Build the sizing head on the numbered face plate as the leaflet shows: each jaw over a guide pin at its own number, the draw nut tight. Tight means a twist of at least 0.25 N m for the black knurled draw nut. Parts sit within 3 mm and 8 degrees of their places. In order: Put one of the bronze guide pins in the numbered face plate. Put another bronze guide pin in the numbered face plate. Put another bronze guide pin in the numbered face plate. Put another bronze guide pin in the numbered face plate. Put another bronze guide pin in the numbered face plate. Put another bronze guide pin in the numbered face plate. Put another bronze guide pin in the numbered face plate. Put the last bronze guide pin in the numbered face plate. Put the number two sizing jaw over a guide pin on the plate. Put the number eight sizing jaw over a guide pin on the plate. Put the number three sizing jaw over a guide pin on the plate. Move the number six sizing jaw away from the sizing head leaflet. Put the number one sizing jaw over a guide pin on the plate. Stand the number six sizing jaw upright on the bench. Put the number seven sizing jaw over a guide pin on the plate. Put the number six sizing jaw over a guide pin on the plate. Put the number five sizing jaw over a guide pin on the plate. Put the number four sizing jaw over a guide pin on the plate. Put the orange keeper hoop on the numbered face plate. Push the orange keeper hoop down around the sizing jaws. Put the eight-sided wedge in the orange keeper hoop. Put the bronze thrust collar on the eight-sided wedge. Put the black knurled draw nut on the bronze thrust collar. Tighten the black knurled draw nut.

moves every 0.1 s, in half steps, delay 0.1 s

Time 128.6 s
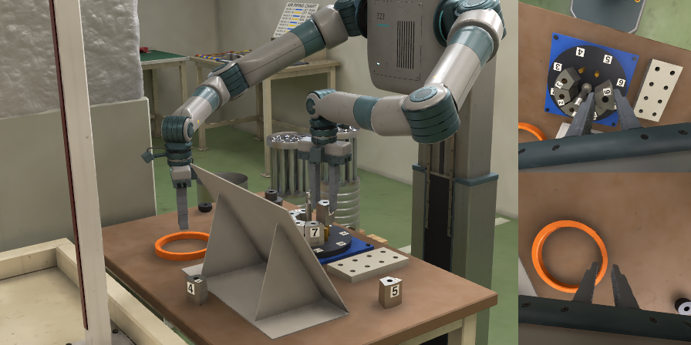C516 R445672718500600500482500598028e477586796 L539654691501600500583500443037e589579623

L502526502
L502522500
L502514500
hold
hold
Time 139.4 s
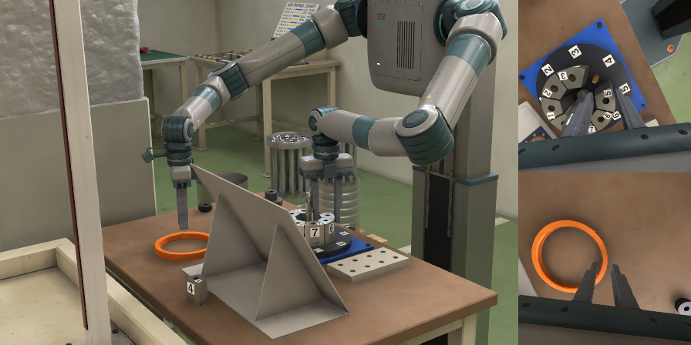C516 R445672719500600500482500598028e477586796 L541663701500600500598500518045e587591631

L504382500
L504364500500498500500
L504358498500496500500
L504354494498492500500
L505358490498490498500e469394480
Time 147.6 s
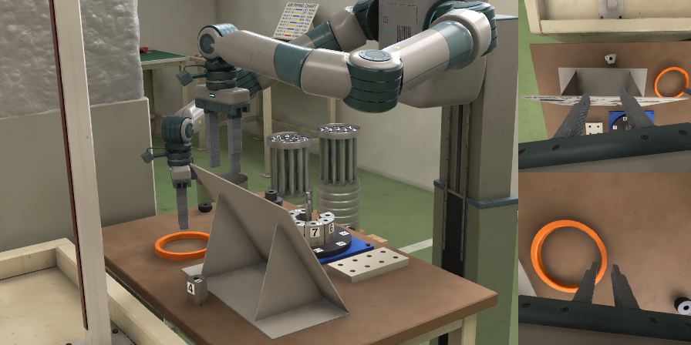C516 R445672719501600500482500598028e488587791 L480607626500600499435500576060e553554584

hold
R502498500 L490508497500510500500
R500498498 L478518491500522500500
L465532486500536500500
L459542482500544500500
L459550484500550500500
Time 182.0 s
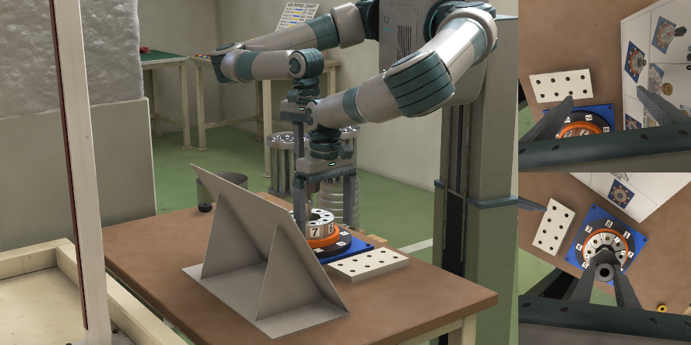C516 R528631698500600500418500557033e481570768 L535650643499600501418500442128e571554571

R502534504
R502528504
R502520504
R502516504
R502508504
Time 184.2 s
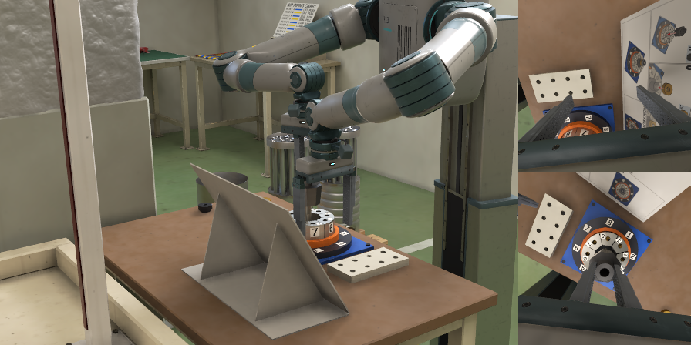C516 R529638699500600500417500556033e483575769 L534650643499600501418500442128e571554571

R496492500
R498492498
R502492496
R506492496
R508492500
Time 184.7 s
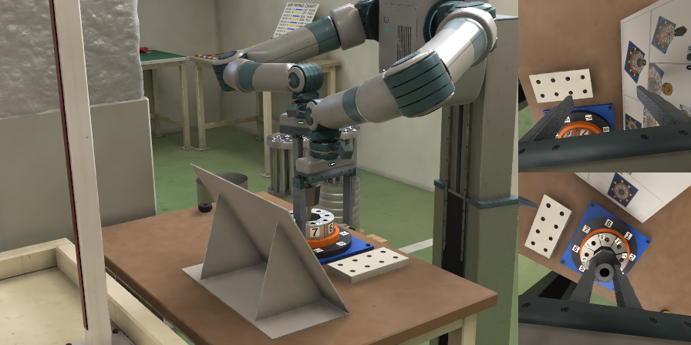C516 R528638698500600500417500556033e483575769 L534650643499600501418500442128e571554571

R508494502
R504496506e498498506
R502500506e498498508
Re498500508
hold
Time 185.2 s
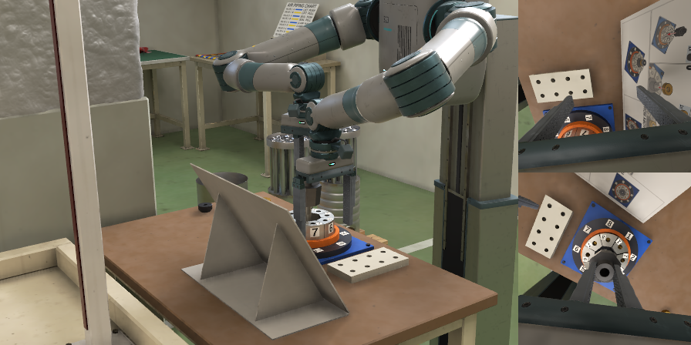C516 R529638698500600500417500556033e483575769 L535650643499600501418500442128e571554571

hold
R500496506
R502494504
R502492502
R504492500
R504492502
R504492504
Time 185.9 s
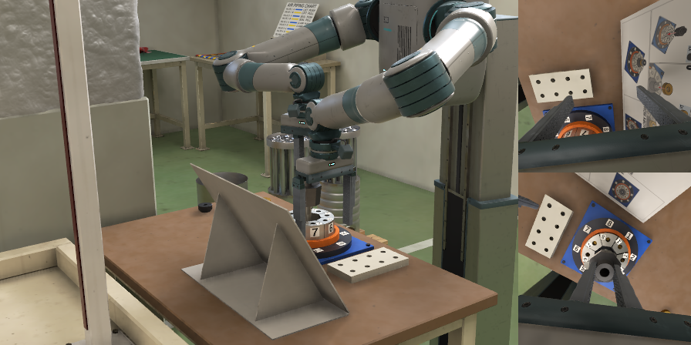C516 R529638698500600501417500556033e483575768 L534650643499600501418500442128e571554571

R502492508
R503492510
R500492508
R498492502
R496492498
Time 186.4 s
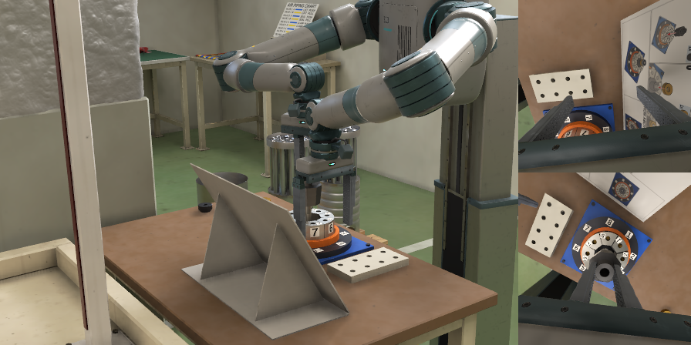C516 R529638699500600500417500556033e483575769 L535649643499600501418500442128e571554571

R496492496
R500492498
R504492500
R508492502
hold
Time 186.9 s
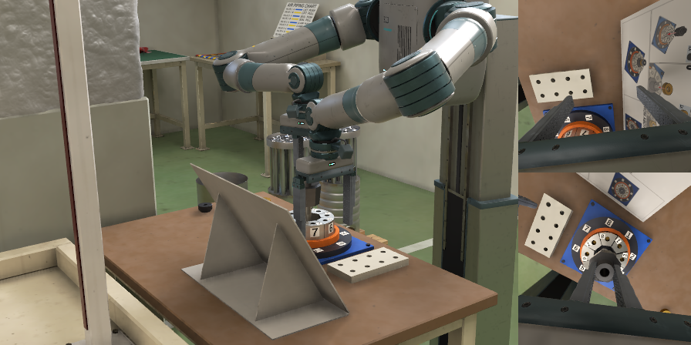C516 R528638698500600501417500556033e483575769 L534650643499600501418500442128e571554571

R506490504
R502490504
R498490504
R496490504
R498492502
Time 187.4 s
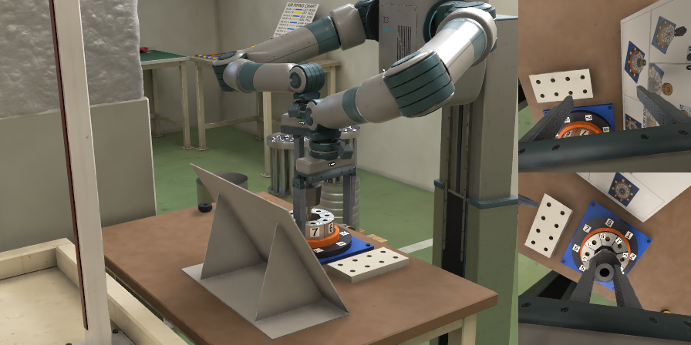C516 R528638698500600500417500556033e483575769 L535650643499600501418500442128e571554571

R500492500
R504492498
R506492496
R504496498
R502498502
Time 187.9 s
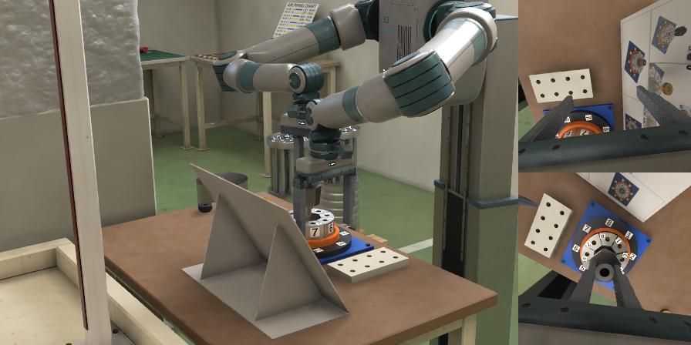C516 R528638698500600501417499556033e483575768 L534650643499600501418500442128e571554571

hold
hold
hold
R502492502
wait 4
R502492504
Re496494506
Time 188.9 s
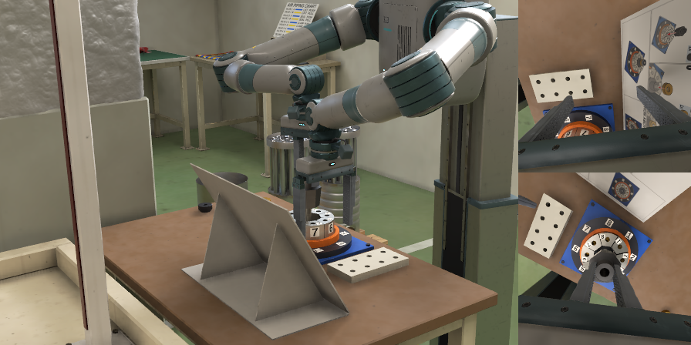C516 R528639698500600501417500556033e483575769 L534650643499600501418500442128e571554571

hold
hold
hold
R502512504
R502534502
R504556502
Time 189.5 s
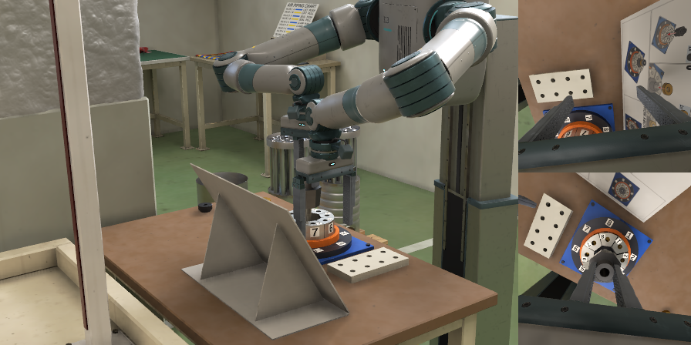C516 R528641698500600500417500556033e483577770 L535650643499600501418500442128e571554571

R504564502
R502562502e515536509
R504556502e513532509
R502546502e510524507
R504534502e508518506
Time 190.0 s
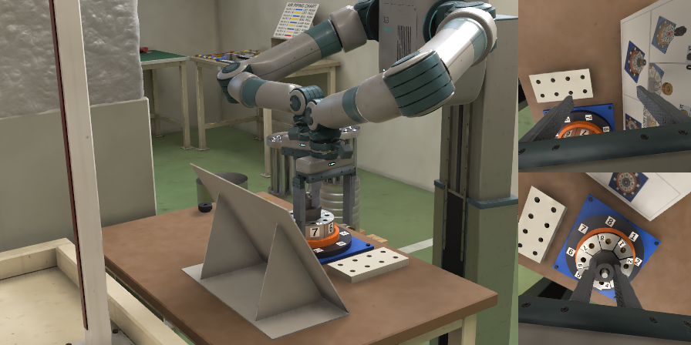C516 R529656698500600500417500556033e486585771 L534650643499600501418500442128e571554571

R502518502e504510504
R504510502498500500519e502504502
R504502502
hold
R500502504
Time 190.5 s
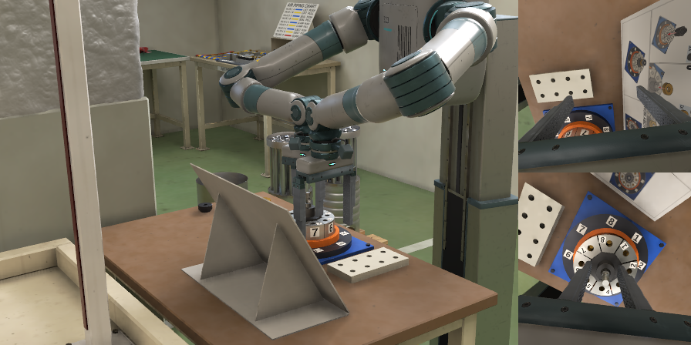C516 R529658698500600500417500556052e487586772 L535650643499600501418500442128e571554571

R500498504
R500478502
R502456506
R511450517
R518460537
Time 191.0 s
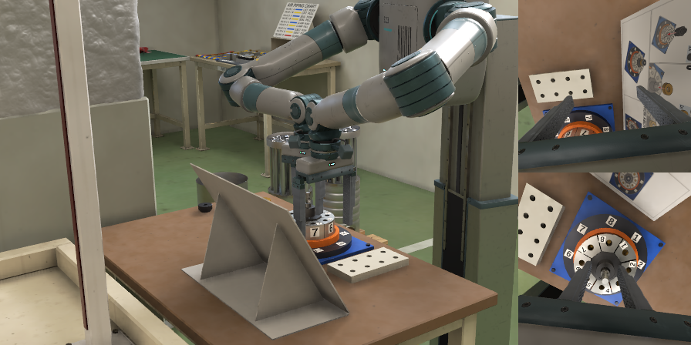C516 R529654699500600499417500556052e486584772 L535650643499600501418500442128e571554571

R519476565
R511488590
R492498613
R473506626e501478638
R459510632e508470656
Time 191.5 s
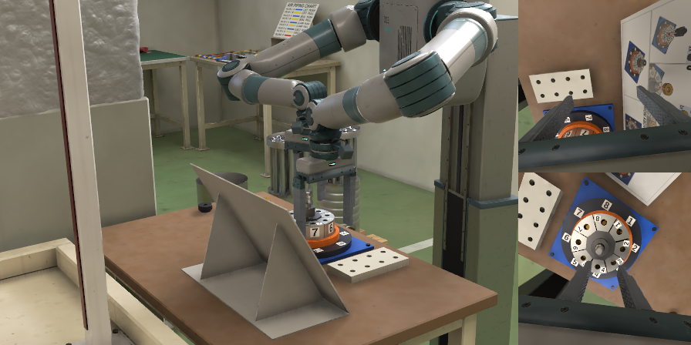C516 R529651716500600499417500556052e485582789 L535650643499600501418500442128e571554571

R453512635502500500510e517464663
R451514637e529462667
R449514637e541458666
R449516637e551456664
R449516635e560454657
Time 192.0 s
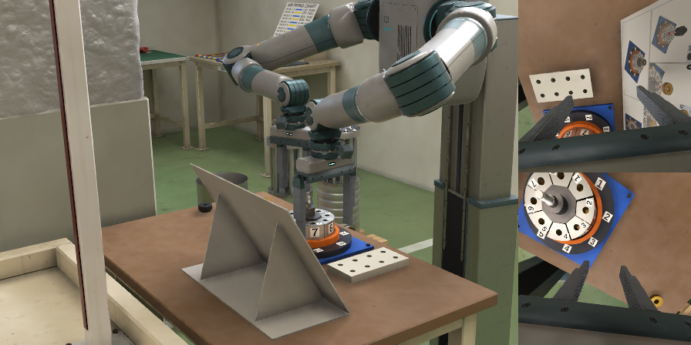C516 R520654741500600500417500556062e491574823 L535650643499600501418500442128e571554571

R447520633e570454647
R447526631e575454636
R451536631e578460620
R453546627e578468604
R454556621e573476586
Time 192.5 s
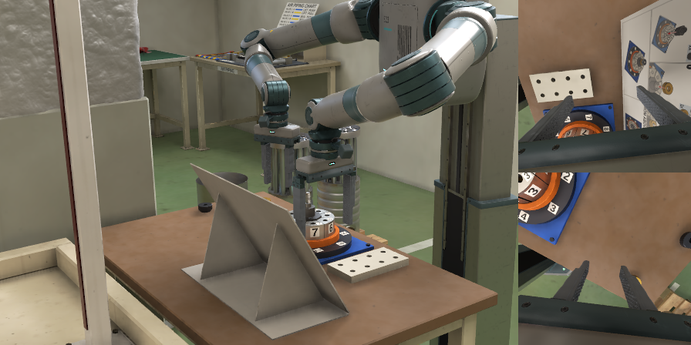C516 R509660768500600500417500556062e506566850 L535650643499600501418500442128e571554571

R456562614e564482569
R463558598e549486549
R470546578
R483528549
hold
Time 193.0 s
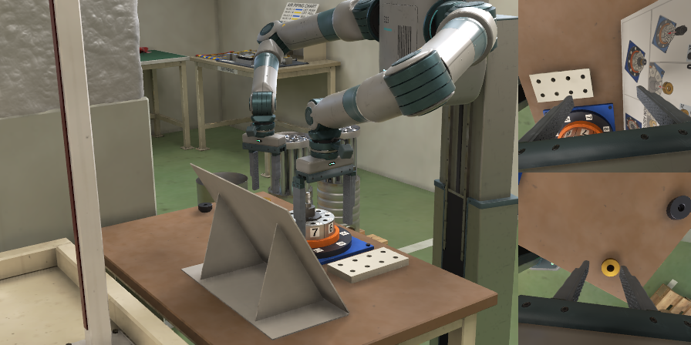C516 R500672789500600500417500556062e517563861 L534649643499600501418500442128e571554571

hold
hold
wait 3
R502498498
R502498496
hold
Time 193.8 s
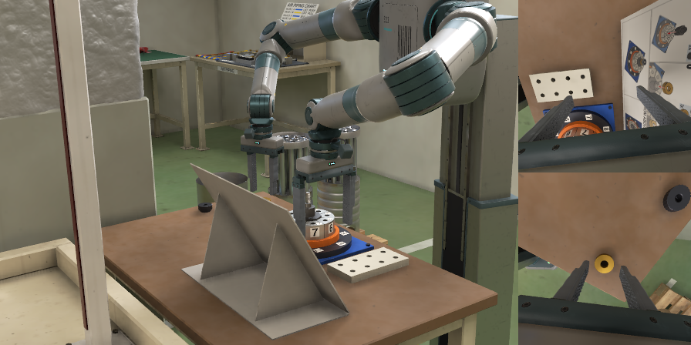C516 R500672790500600500417500556062e517563862 L534649643499600501418500442128e571554571

hold
R502498498
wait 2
R502514500
R502530500
R502542500
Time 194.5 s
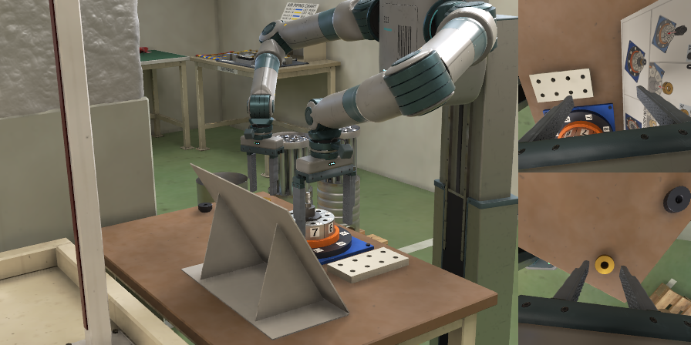C516 R500674790500600500417500556062e517564861 L534649643499600501418500442128e571554571

R502542500
R502530500
R502516500
hold
R502500500500500500460
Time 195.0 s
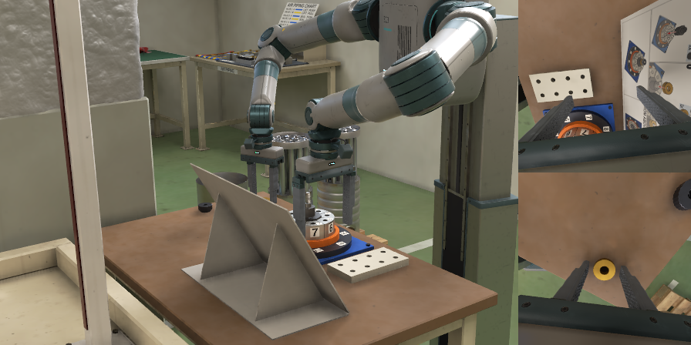C516 R500680790500600500417500556062e516567859 L534649643499600501418500442128e571554571

R502498500500500500460
R502498498500500500460
R502498498500500500490
R502494498500500500490
R506474492500500500490
R509450481
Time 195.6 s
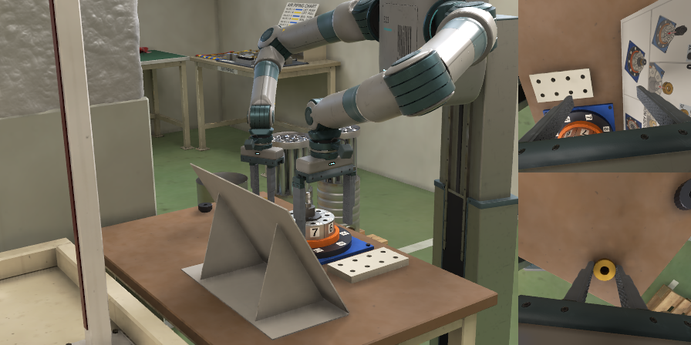C516 R500680789500600500417500556043e516567859 L534649643499600501418500442128e571554571

R518428455
R526416429e464488470
R533412404e447496451
R538414390e434504433
R542422382e425512416
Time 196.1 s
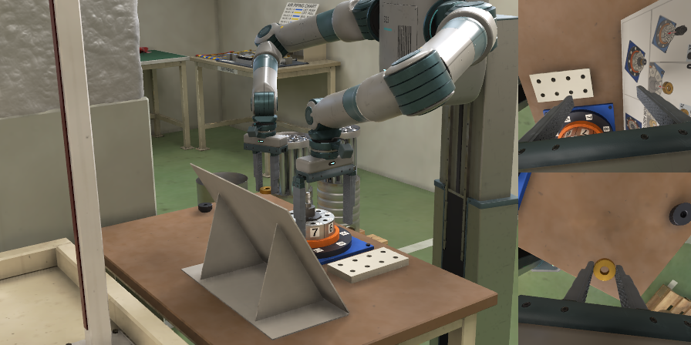C516 R505664775500600500417500557043e509565854 L534649643499600501418500442128e571554571

R544428378e421516400
R545436375e418518384
R545442371e419522368
R547450369e422522356
R547452367e430520345
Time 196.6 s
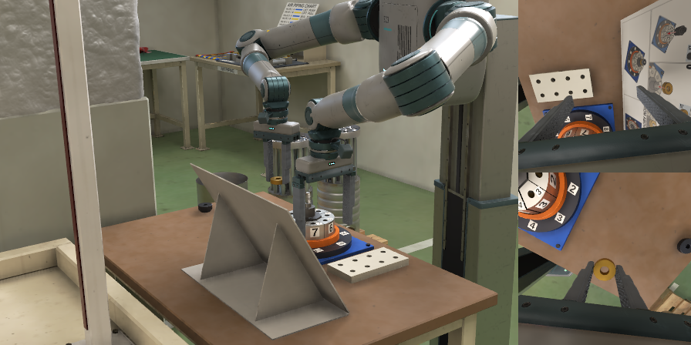C516 R512652752500600500417500557043e493569830 L534650643499600501418500442128e571554571

R547452365e437516339
R547454365e449514332
R547456365e459510332
R547460365e469504333
R545468365e481502335
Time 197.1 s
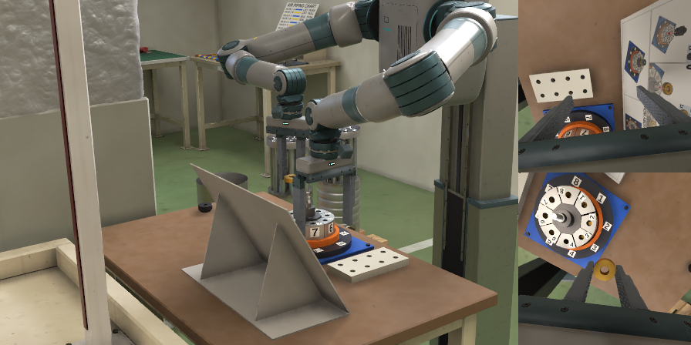C516 R522643722500600501417500556043e482572796 L534650643499600501418500442128e571554571

R541478368498500500500
R534492384
R525502409
R515506445
R507504474
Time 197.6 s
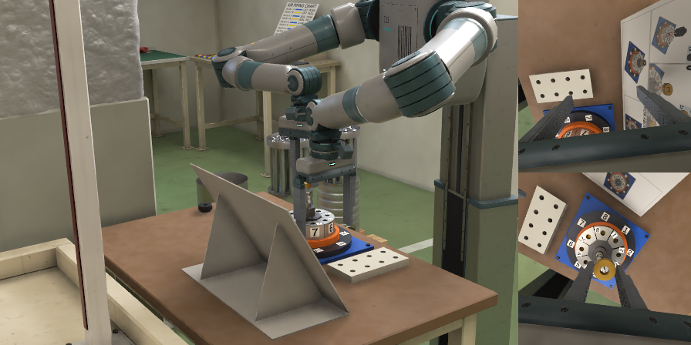C516 R528641700500600501417500556043e482574770 L535650643499600501418500442128e571554571

hold
R502498500
hold
hold
hold
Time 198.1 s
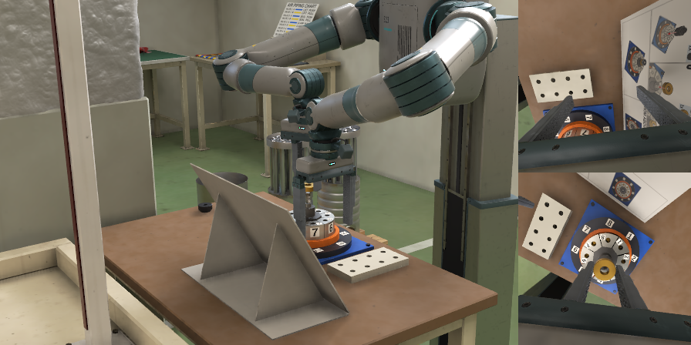C516 R529641698500600500417500556043e483574769 L535649643499600501418500442128e571554571

R502498504
R500498506
hold
hold
R502498504
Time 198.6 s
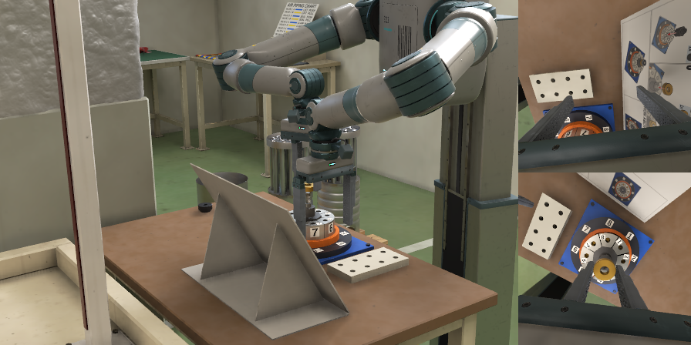C516 R528641698500600500417500556043e483574769 L535650643499600501418500442128e571554571

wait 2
R500506502
R500516502
R500530502
R500538502
R500540502
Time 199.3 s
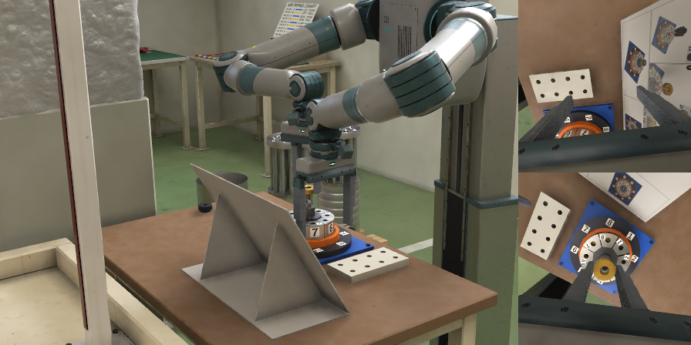C516 R528646698500600500417500556043e483577770 L535650643499600501418500442128e571554571

R502534504
R502528504
R502524504
hold
hold
